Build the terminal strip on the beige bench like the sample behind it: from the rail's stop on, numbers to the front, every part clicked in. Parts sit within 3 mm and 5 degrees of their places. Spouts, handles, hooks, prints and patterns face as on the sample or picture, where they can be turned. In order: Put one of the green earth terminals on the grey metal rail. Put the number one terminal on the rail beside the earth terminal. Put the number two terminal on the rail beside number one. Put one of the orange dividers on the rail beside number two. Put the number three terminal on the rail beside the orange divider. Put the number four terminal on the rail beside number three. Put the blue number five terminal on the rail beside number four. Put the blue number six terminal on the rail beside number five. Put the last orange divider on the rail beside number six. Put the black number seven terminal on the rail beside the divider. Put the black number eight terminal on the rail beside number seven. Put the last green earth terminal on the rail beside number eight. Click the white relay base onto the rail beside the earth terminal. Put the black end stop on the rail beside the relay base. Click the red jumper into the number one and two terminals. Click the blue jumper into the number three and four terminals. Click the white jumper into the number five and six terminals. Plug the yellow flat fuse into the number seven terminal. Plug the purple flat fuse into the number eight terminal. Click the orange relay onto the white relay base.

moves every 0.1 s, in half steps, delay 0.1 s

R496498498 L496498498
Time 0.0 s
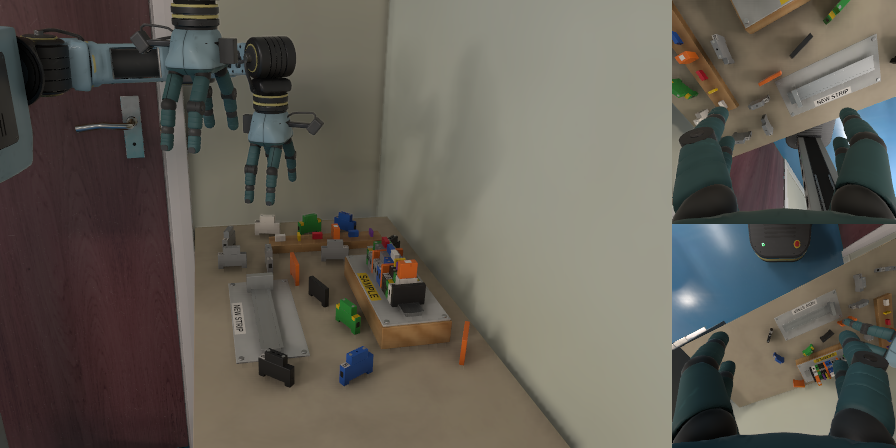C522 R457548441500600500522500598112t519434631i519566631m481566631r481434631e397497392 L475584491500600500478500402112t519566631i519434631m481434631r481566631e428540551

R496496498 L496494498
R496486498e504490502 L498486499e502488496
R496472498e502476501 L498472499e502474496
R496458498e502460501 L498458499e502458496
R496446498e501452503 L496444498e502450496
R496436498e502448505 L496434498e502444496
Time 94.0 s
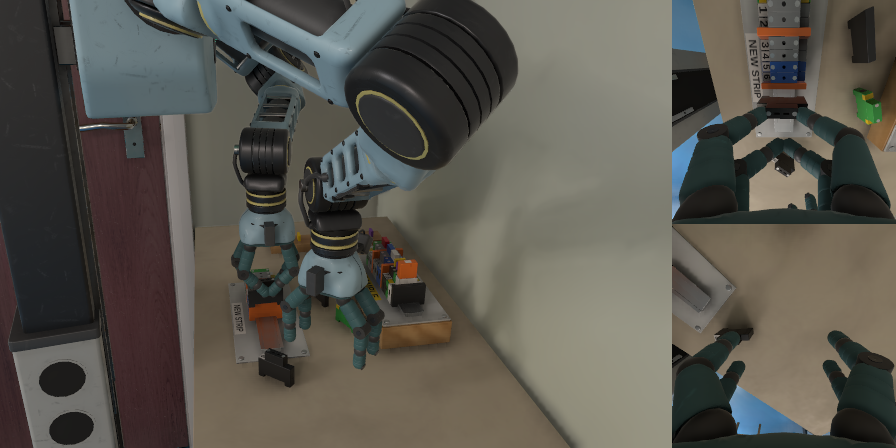C522 R503611411500600500586500448092t519446631i519554631m481553631r481446631e517515348 L477614449500600501598500521026t519519631i519476631m481494627r481505626e474542523

L498518504
Lm500514492r500486492
hold
hold
L498500508498500499500
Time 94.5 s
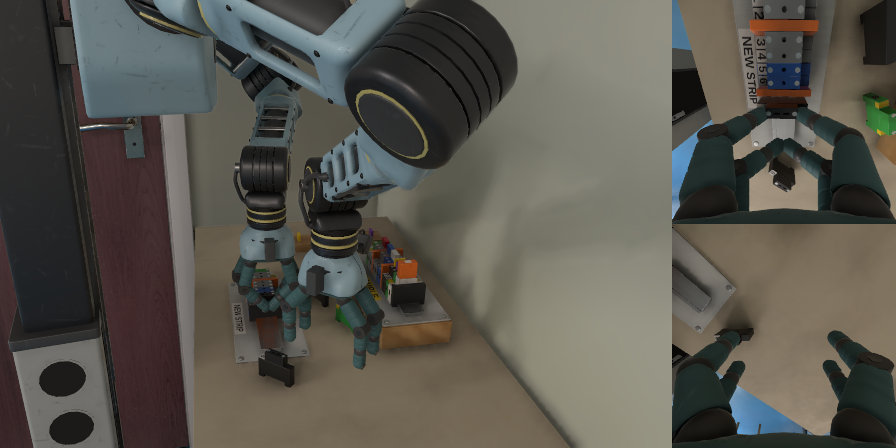C522 R503611411500600500586500448092t519446631i519554631m481553631r481446631e517515348 L477619449500600500598500521026t519519631i519476631m481494627r481505626e473543523

L500504513
L500508513498498499500
L498512508
L498516504e501500498
L497518501
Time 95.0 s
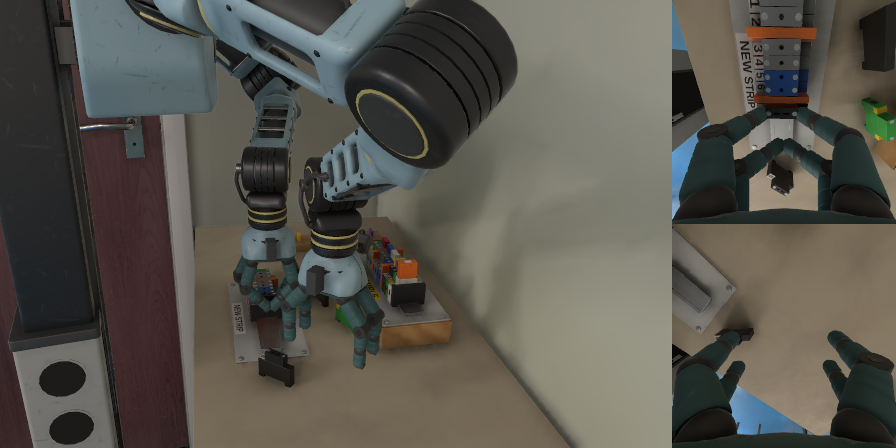C522 R503611411500600500586500448092t519446631i519554631m481553631r481446631e517515348 L478620451500600499598500522026t519519631i519476631m481494627r481505626e472543525

L497520501
L499520502
L499518502
hold
Lt500479491i500534485m500516491r500484491
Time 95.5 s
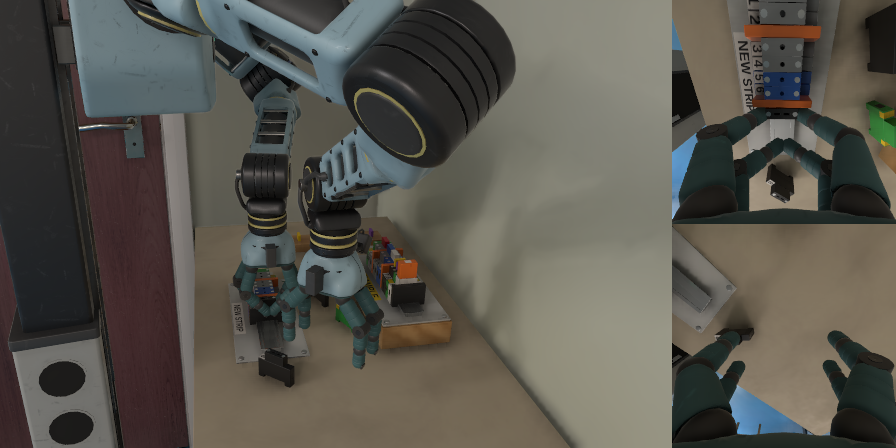C522 R502611411500600500586500448092t519446631i519554631m481553631r481446631e517515348 L477622451500600500598500522026t519519631i519477631m481494627r481505626e472543524

hold
hold
L499504502t500478491i500535484m500517490r500483490
L499494502
L499492502
hold
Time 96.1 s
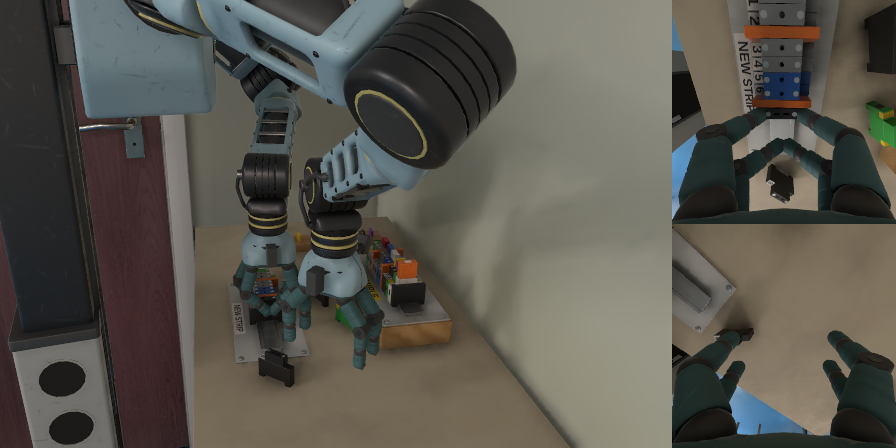C522 R503611411500600500586500448092t519446631i519554631m481553631r481446631e517516348 L477622451499600500598500522026t519518630i519476631m481494627r481505626e472544524

hold
hold
L498500499t500489496i500519494m500509495r500491495
R495500502 L498502499t500500499i500499500m500501500r500501500
R482500504 L498500499t500502500i500498500m500498500r500502500
R461500509 L497494501t500504500i500496500m500496500r500504500
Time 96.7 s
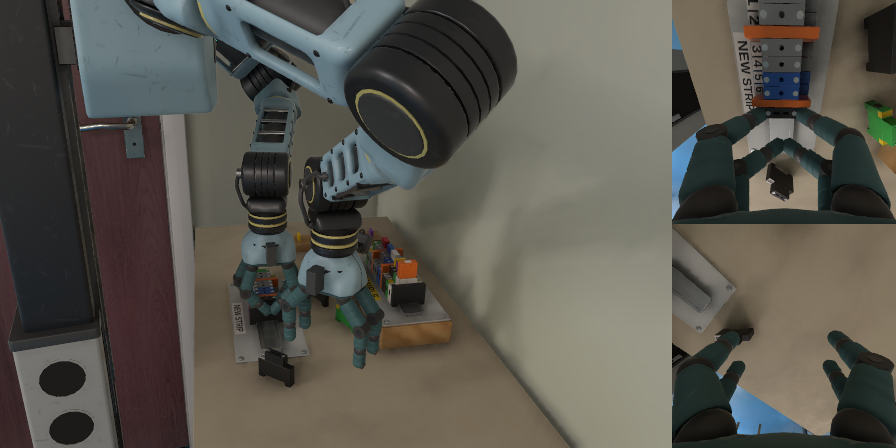C522 R502611411500600500586500448092t519446631i519554631m481553631r481446631e517515348 L477622451500600499598500522027t519519630i519475631m481494627r481506627e472543524

R433500514 L497480501t500510501i500490500m500484502r500515502
R413502519 L496466507t500524500i500477499m500470504r500530504
R402512522 L493458530500502500500t500532500i500469499m500459504r500541504
R407526520 L489458562500504500500t500524499i500478499m500466502r500535502
R432538516 L487468600500506500500t499513500i500490500m500477500
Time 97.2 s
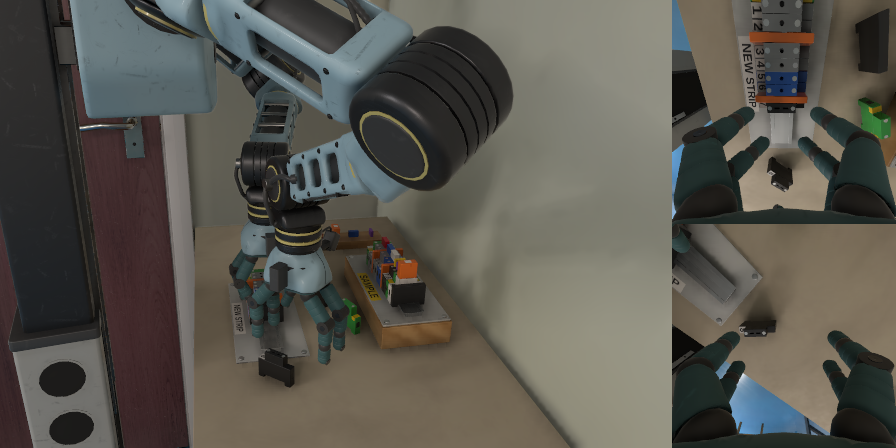C522 R489612414500600500586500448092t519446631i519554631m481553631r481446631e518522353 L477617453500600499598500522068t519541631i519456632m481469631r481531631e472542527

R463544510 L481480628500508500500e458444611
R485532503 L479492645500510500500
L478498650502512501500r500502500
R498504499501498498500 L480500651502512501500
R498500499 L479500648502512501500r500501500e403428591
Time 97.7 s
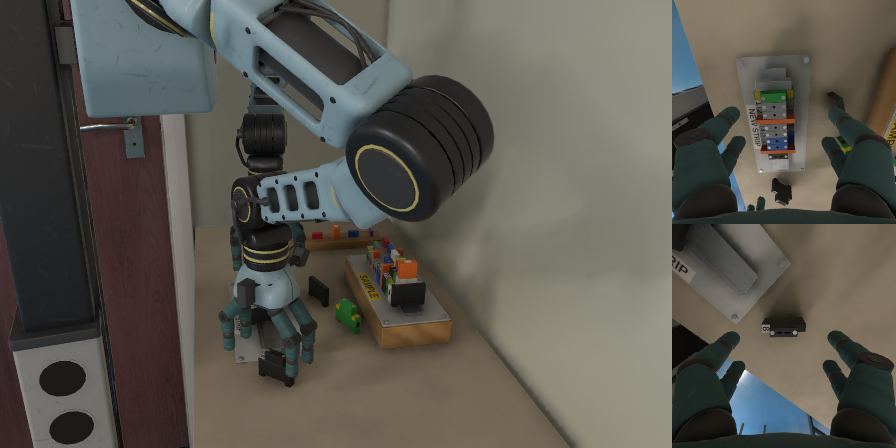C522 R481619416500600500586500448092t519446631i519554631m481553631r481446631e518530359 L474613479501600499599499515092t518554631i519446631m481447631r481553631e462530550

L479500648502512501500e397426578
R498500499500500500500 L479500648502512501500e382436564
L481500649502512501500e371446549
L479500648502512501500e369456532
L479502648502512501500e380462517
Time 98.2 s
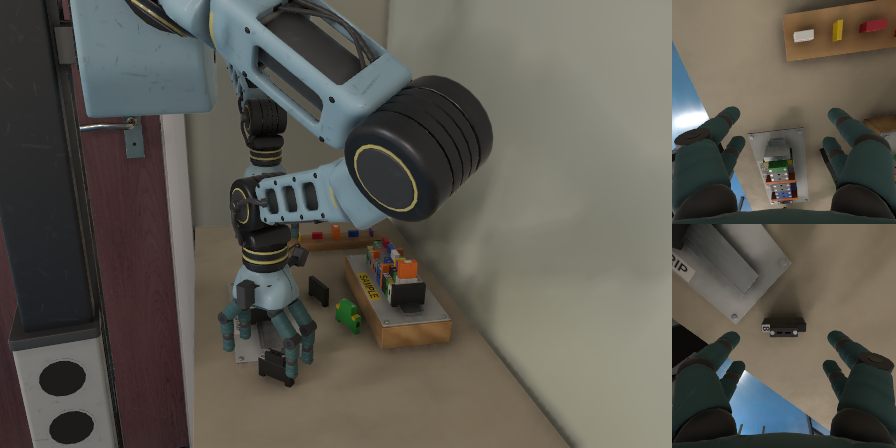C522 R481619416500600500586500449092t519446631i519554631m481553631r481446631e518530358 L470613512500600499600500506092t518554631i519446631m481447631r481553631e438516567

L480504646503512499500e399464507
L483510632503510499500
L484516610
L491528572
L494534540
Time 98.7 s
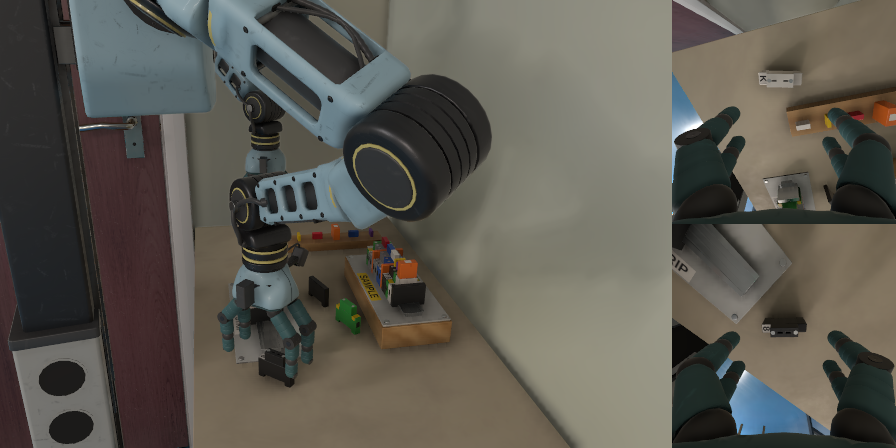C522 R480619416500600500586500449092t519446631i519554631m481553631r481446631e518530359 L467614542500600499600500498092t518554631i519446631m481447631r481553631e417508569

L497526514
hold
hold
hold
R498498499 L499500497
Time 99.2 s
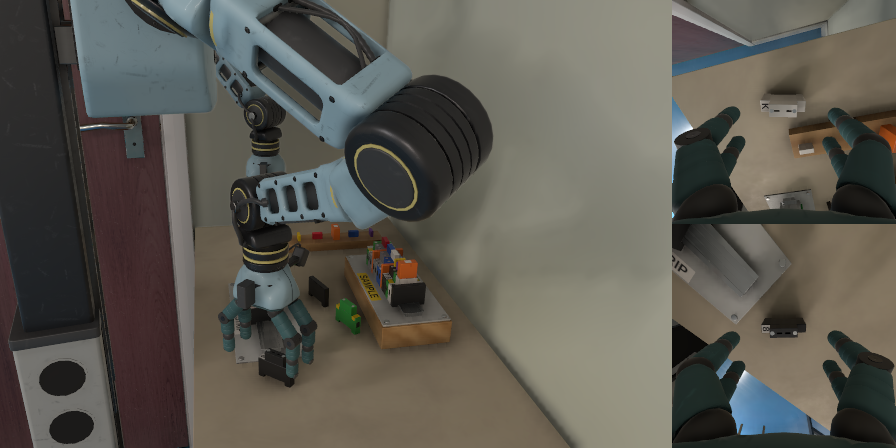C522 R481619416500600500586500449092t519446631i519554631m481553631r481446631e518530359 L466619547500600500600500498092t518554631i519446631m481447631r481553631e418509569

hold
R498510499t500511500i500489500m500488500r500512500
R498530499
R499544497t500511500i500489500m500489500r500512500
R499544497502498501500t500511500i500489500m500489500r500512500
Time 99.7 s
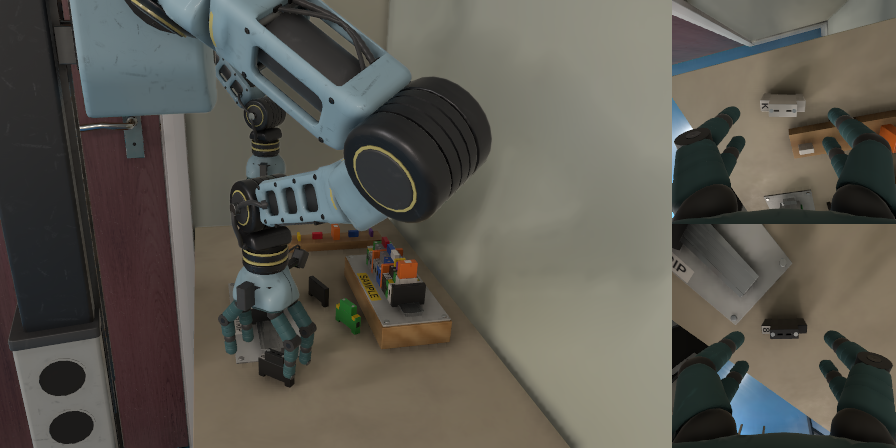C522 R481621416500600500586500449078t519454631i519547631m481547631r481453631e518531359 L466619547500600500600500498092t518554631i519446631m481447631r481553631e418509569

R498534499t500511500i500489500m500488500r500512500
R498522499t500512500i500489500m500488500r500512500
Rt500512500i500488500m500488500r500512500
R499504497t500501500i500499500m500495500r500505500
R499502497t500508498i500485497m500488497r500511497
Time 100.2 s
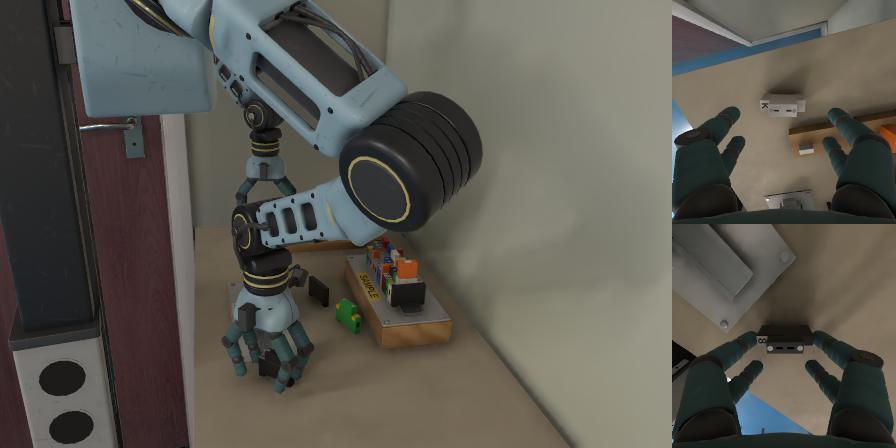C522 R480627416500600500586501450053t519467632i519536632m481531631r481469631e517534361 L466619547500600500600500498092t518554631i519446631m481447631r481553631e418509569

Rt500517495i500470492m500477492r500523492
Rt500525492i500461486m500469487r500531487
Rt500524493i500463487m500476490r500524490
Rt500528492i500459485m500484493r500516493
Rt500527492m500491496r500509496
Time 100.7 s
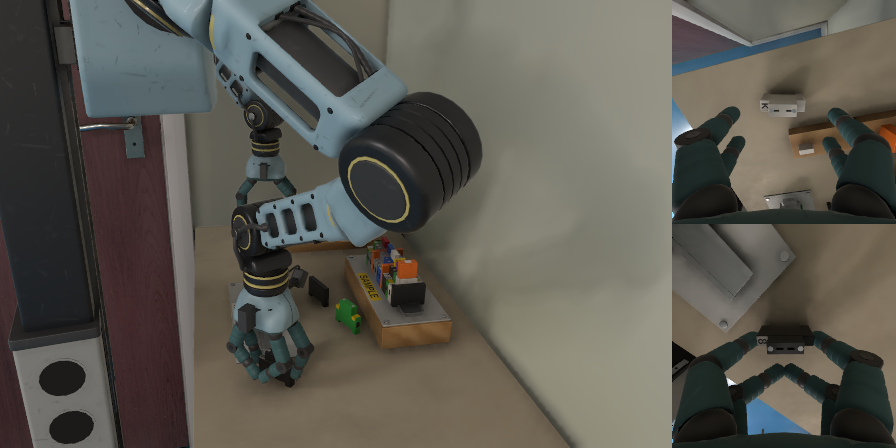C522 R480628416500600500586500450050t519468631i519535631m481507624r481493624e517534361 L466619547500600500600500498092t518554631i519446631m481447631r481553631e418509569

R500502496
hold
hold
hold
R499482497
R500464504500496500500
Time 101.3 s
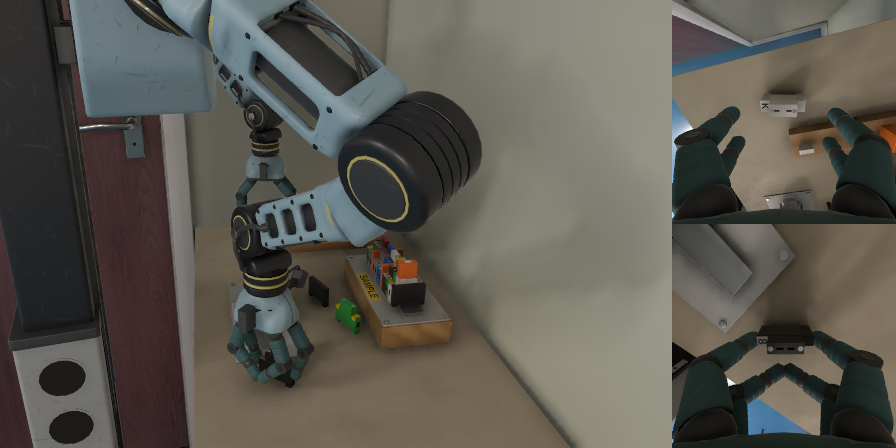C522 R481628416500600500586500450050t519468631i519535631m481506624r481494624e517534361 L466619547500600500600500498092t518554631i519446631m481447631r481553631e418509569

R496446529500480500500
R492444561500458500500e537494563
R487458600500428500500
R485476626500408500500
R485496628500408500500
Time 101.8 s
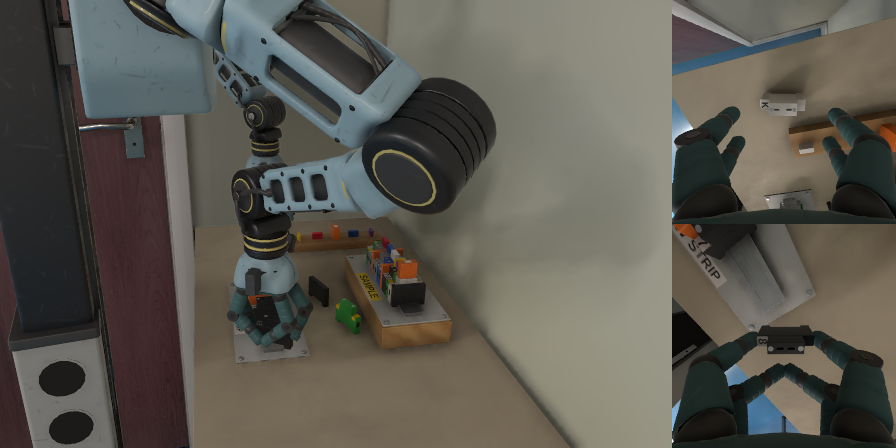C522 R480618427500600500597500476050t519468631i519535631m481506624r481494624e522532369 L466619547500600500600500498092t518554631i519446631m481447631r481553631e418509569

R487510613500422500500
R489526576502450501500
R493534539502474501500
R496528512
hold
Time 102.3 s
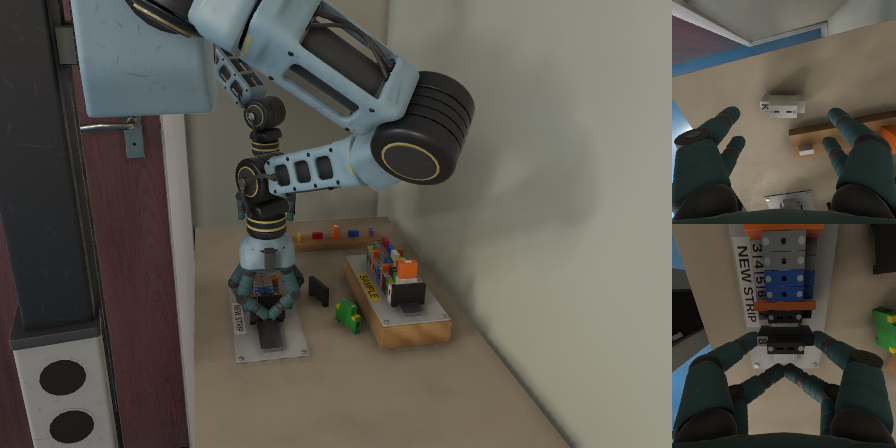C522 R477622447499600500598501521050t519469631i519535631m481506624r481494624e525535395 L466619547500600500600500498092t518554631i519446631m481447631r481553631e418509569

R501504498
hold
hold
R497504505
R494508511503500499500
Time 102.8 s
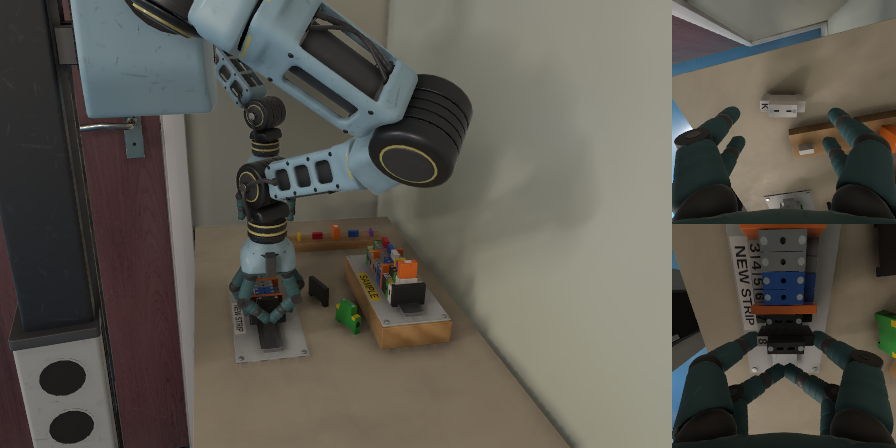C522 R477623447499600500598501521050t519469631i519535631m481506624r481494624e524536395 L466619547500600500600500498092t518554631i519446631m481447631r481553631e418509569

R494512511
R496512507
R497516501
R498518499
R499522497
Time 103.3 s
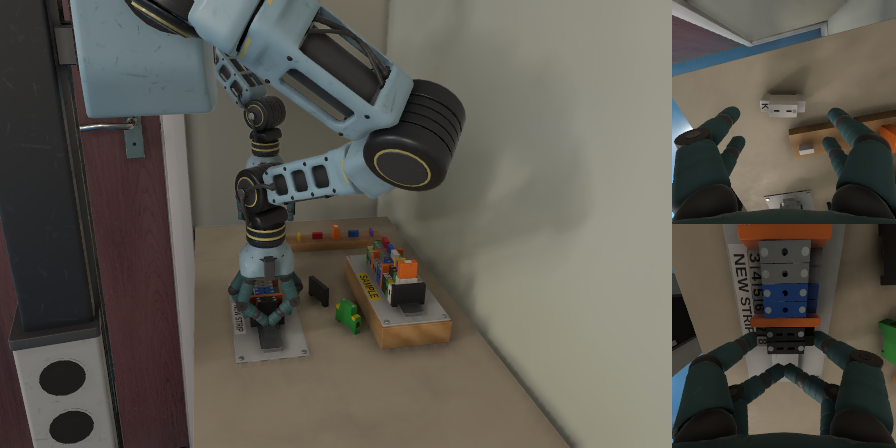C522 R477626449500600501598500521050t519469631i519535631m481506624r481494624e523537397 L466619547500600500600500498092t518554631i519446631m481447631r481553631e418509569

R499524497
R499524497
R501522498
hold
R501518498496500500500
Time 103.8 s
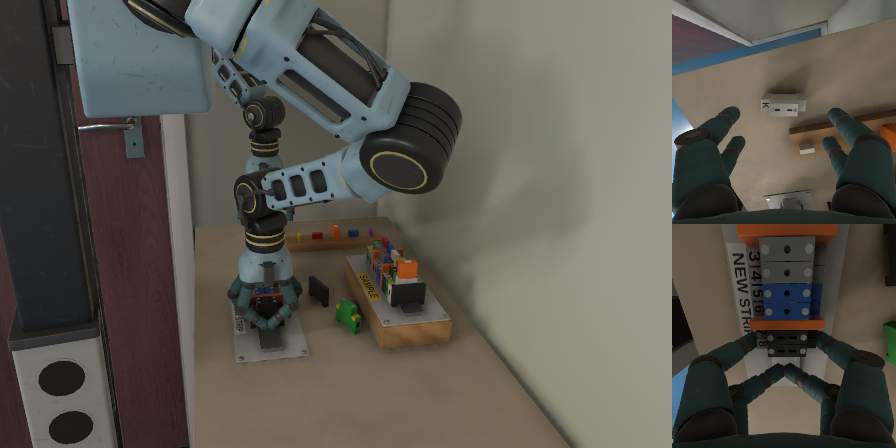C522 R476627449500600503598500521050t518470630i519536631m481506624r481494624e522538397 L466619547500600500600500498092t518554631i519446631m481447631r481553631e418509569

hold
hold
R502504496
R502494496
hold
R501496498
